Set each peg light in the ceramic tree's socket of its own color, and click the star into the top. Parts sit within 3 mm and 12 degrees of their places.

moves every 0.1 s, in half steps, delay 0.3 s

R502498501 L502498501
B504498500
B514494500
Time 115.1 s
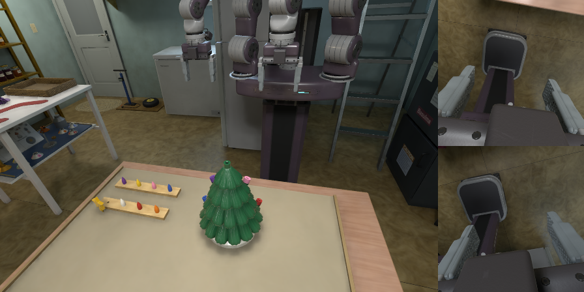C534 R477568463501600500404501529094e519471502 L541565422500600500405500530094e590475459

B527487500
B540481500
B549477499
B554475499
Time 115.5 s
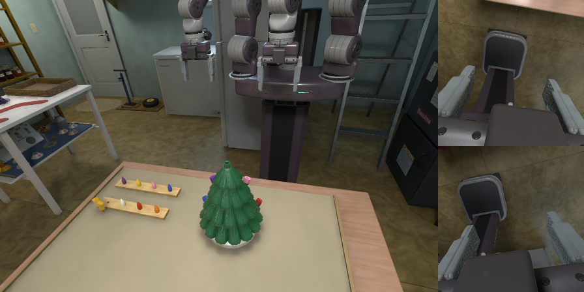C534 R476567461500600499404501529094e518471500 L540564420499600499405500530094e588475457

B554475499
B551477500
B544480500
B534484500
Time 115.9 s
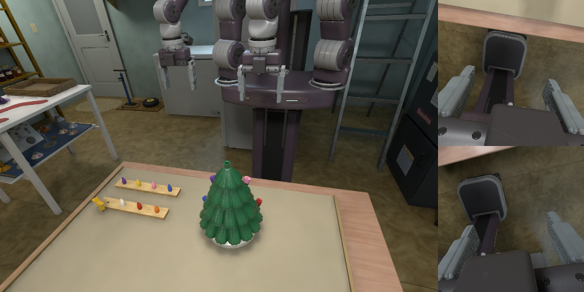C534 R459568442501600500404501529094e503471484 L523565401500600500405500530094e574475441

B521490500
hold
hold
hold
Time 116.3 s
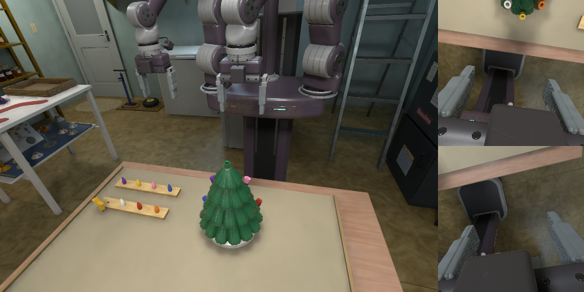C534 R445568427501600500404501529094e488471468 L509565387500600500405500530094e559474425

hold
hold
hold
hold
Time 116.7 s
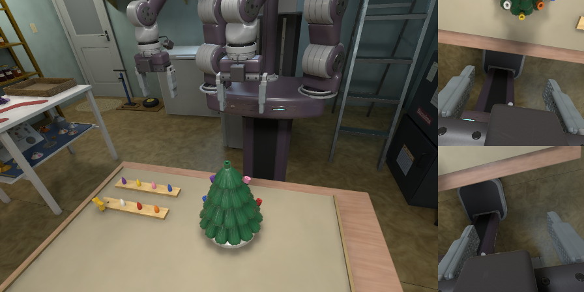C534 R447567429501600500404501529094e489471468 L511564388499600499405500530094e559474425

hold
L505498504
hold
R502498501500500500460
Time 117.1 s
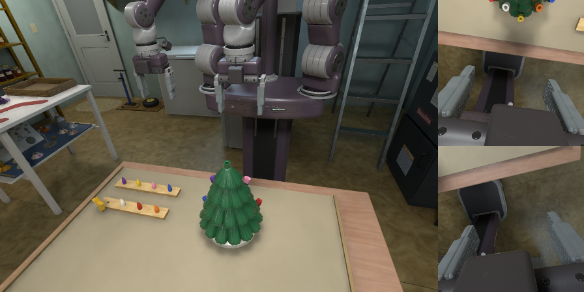C534 R446568428501600500404501529094e488471467 L509565387500600500405500530094e558475424

R502502494500498500460 L527498498
R504508484500496500460 L564498499
R508522466500490500469 L594500499
R509536447500480500500 L611500499
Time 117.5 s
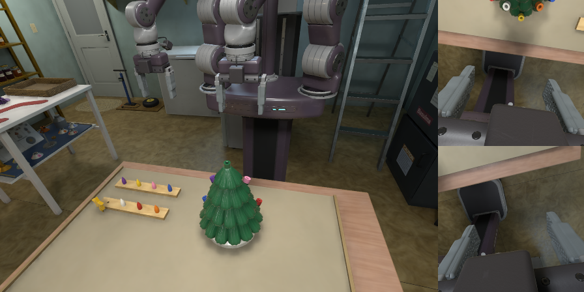C534 R446567428501600500404501529076e488471467 L510565387500600500405500530094e558475424

R511548433499472502500 L616498497
R510554424497466501500 L618498498
R511554422498464499500 L618500498
R510552424497464501500 L616500497
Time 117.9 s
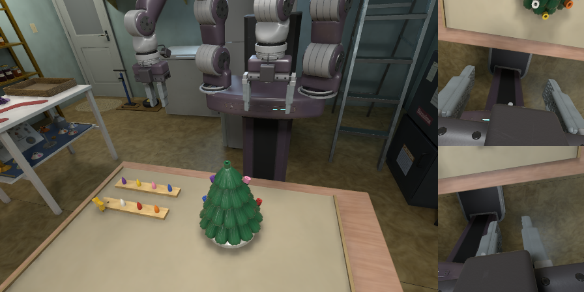C534 R447575418501600501401501516030e481472458 L533565386499600500405499530094e572471431

R512552425497464501500 L616498497
R513552423497462501500 L618498498
R512550427497466501500 L618498498
R510544435497474501500 L618500498
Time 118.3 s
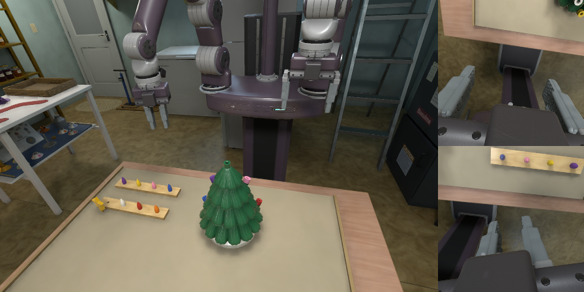C534 R449587402501600501400501491030e474478442 L557565385499600500405499530094e580470439

R506536450498482499500 L611500499
R504526469498488499500 L598498500
R502514486 L566498502
R502504496497498501500 L532498502501500498500
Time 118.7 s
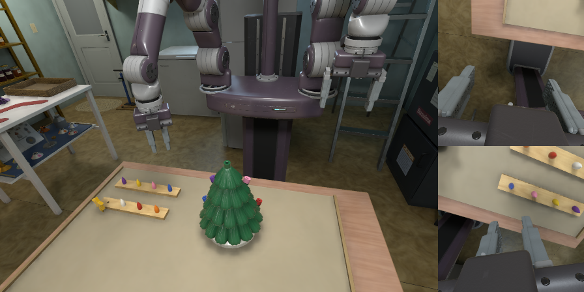C534 R450595389500600501404500472030e471484431 L579565383499600500405499530094e581470442

hold
hold
hold
hold
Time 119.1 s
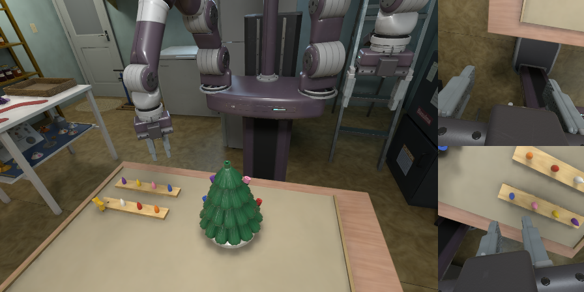C534 R451598386500600500405500469030e470488427 L590565383499600500405499530094e581470440

hold
R499496502 L501498503
hold
hold
hold
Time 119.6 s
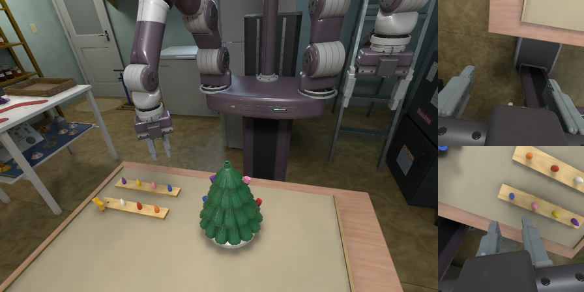C534 R451598386500600500405500469030e470488427 L590565383500600500405500530094e581470440

R501500503 L499500502
R501510503e498506495 L499510502e499510502
R501524503e498522495 L501524503e499526502
R499540502e497538497 L501540503e500536500
R500548500e498546495 L501548503e500538496
R502544501e498542495 L499544502e502538496
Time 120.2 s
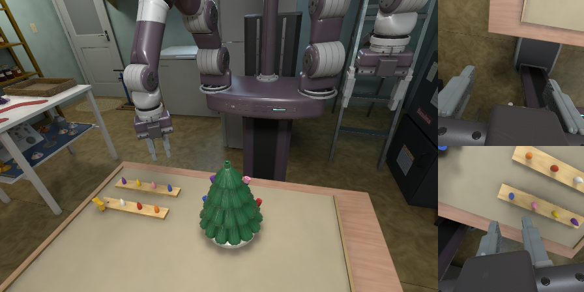C534 R450599386500600500405500469030e470488427 L590566383500600500405500530094e581470440

R501538503e500538500 L500538500e500536500
R501536503e500538500 L501536503e500536500
R499532502e499536502 L501534503e499536502
R499534502e500536500 L501534503e499536502
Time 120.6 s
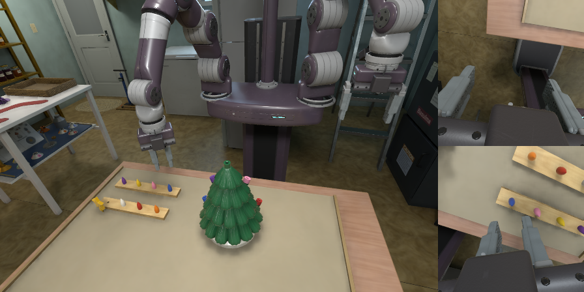C534 R451609386500600500405500469030e470496426 L590575383500600500405500530094e581478439

R499534502e500536500 L501532503e499536502
R502532501e500536500 L501532503e499536502
R502530501e501534503 L499532502e499536502
R501522503e503530508 L499524502e499536508
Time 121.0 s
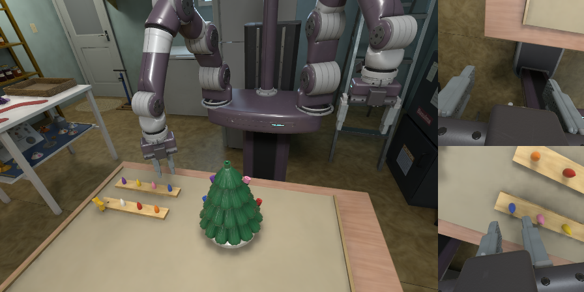C534 R450617386500600500405500469030e470506426 L590584383500600500405500530094e581488439

hold
hold
hold
hold
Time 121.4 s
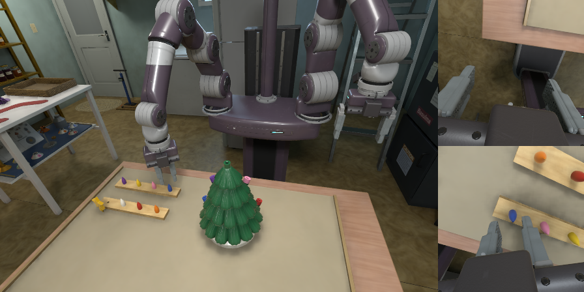C534 R451623386500600500405500469030e470512427 L590590383500600500405500530094e581495441

hold
R497516501500498500500
R495530502
R495538502
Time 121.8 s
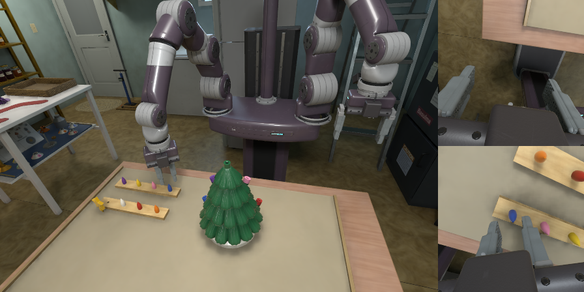C534 R451623386500600500405500469030e470512427 L590590383500600500405500530094e581495441

R499536502
R501530503
R502518501
R501508503
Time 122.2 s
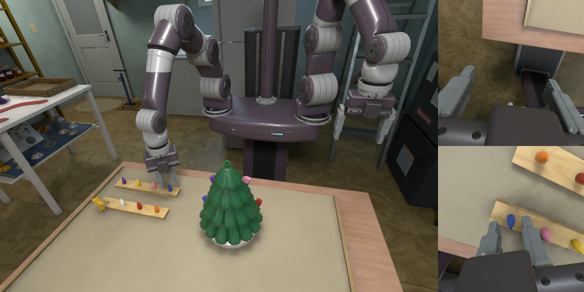C534 R450628386500600500405500468030e468515424 L590590383500600500405500530094e581495440

R501502503
hold
R500498500500500500470
hold
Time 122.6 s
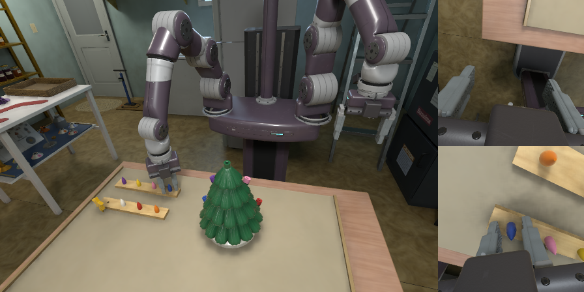C534 R450633386500600500405500468030e467517422 L590590383500600500405500530094e581495440

hold
hold
hold
hold
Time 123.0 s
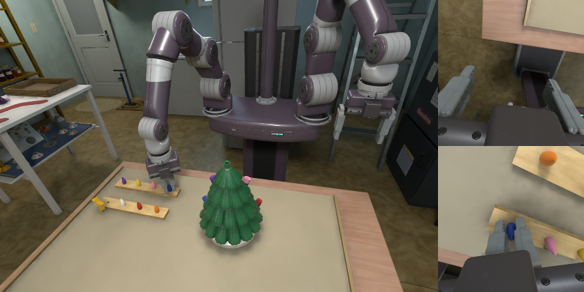C534 R450633386500600500405500468013e467518421 L590590383500600500405500530094e581495440

R501478503
R504458502498498499500
R512448497496490494500
R525448487493482491500
R540458478490476487500
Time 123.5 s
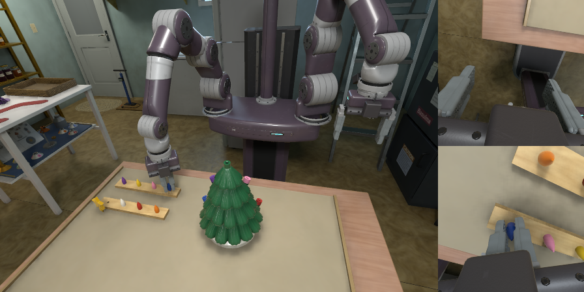C534 R450629386500600500406500467012e468515424 L590590383500600500405500530094e581495440

R551470472487472484500
R553478468484470482500
R550480469483470484500
R547476472482470486500
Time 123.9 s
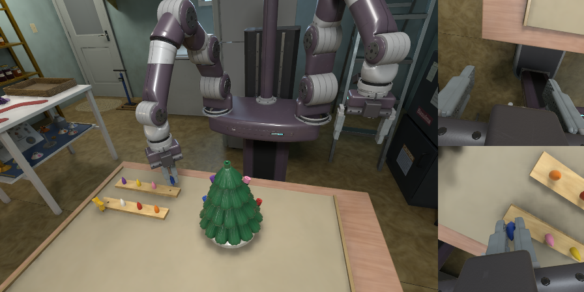C534 R457620381509599494412505452012e472511428 L590590383500600500405500530094e581495440

R545470476480470485500
R545466476480470485500
R546468474481470488500
R547478472482474490500
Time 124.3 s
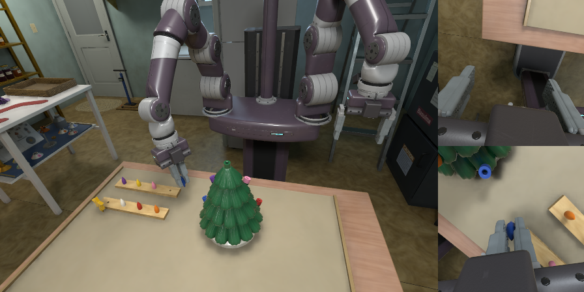C534 R467615375521596484425505434012e474509429 L590590383500600500405500530094e581495440

R543492475484480491500
R531508483490486493500
R517516490493492497500
R508512497
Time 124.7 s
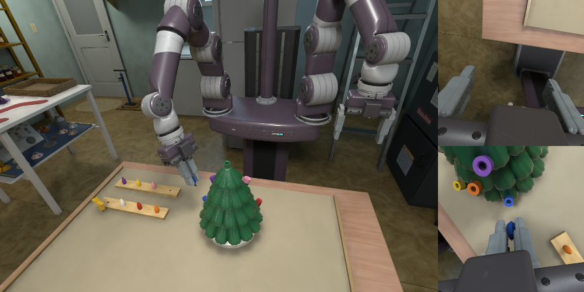C534 R475611369530593478438502422012e475509429 L590590383500600500405500530094e581495440

hold
hold
hold
R500502500
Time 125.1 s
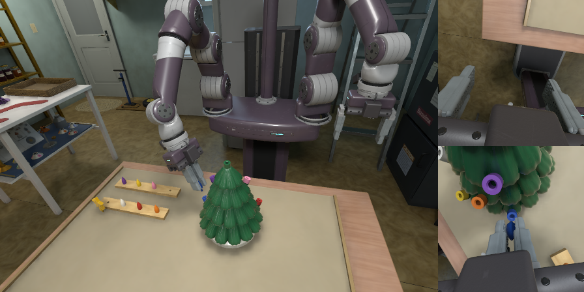C534 R478614367533591475442499418012e476511427 L590590383500600500405500530094e581495440

R498506499502502501500
R501508498
R503508499
R504508500
R504508500
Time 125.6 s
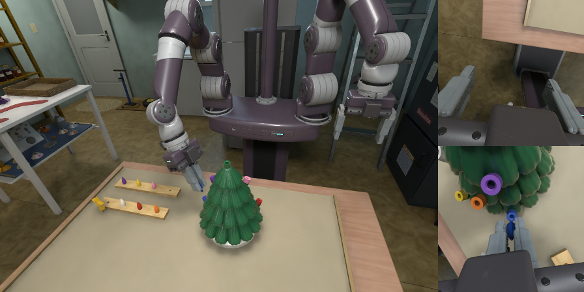C534 R478614367533591476441500419012e476511426 L590590383500600500405500530094e581495440

R503508499
R503508499
R504508500
R504510500
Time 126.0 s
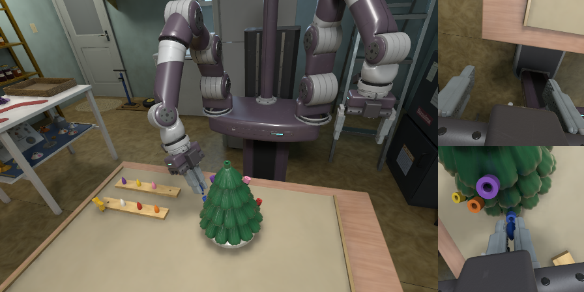C534 R479617366533591476441500419012e476513425 L590590383500600500405500530094e581495440

R503508499
R503508499
R504508500
R504508500
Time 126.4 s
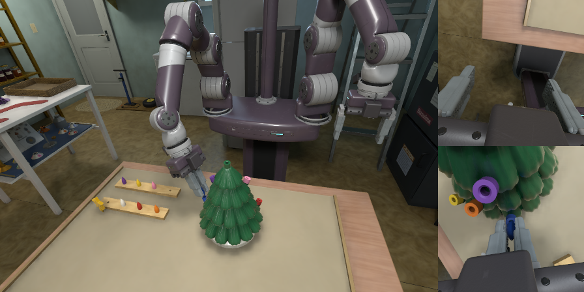C534 R480619366533591476441500419012e476514423 L590590383500600500405500530094e581495440

R503506499
hold
hold
R499498502
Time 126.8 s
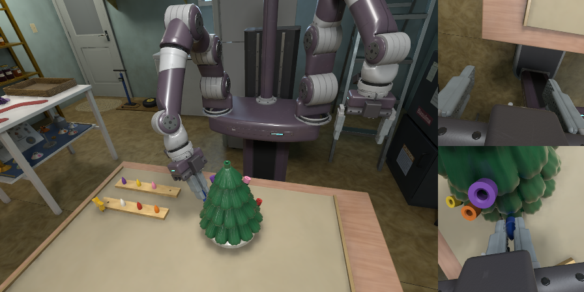C534 R480621365533591476441500419012e476515422 L590590383500600500405500530094e581495440

hold
hold
hold
R501498503500500500517
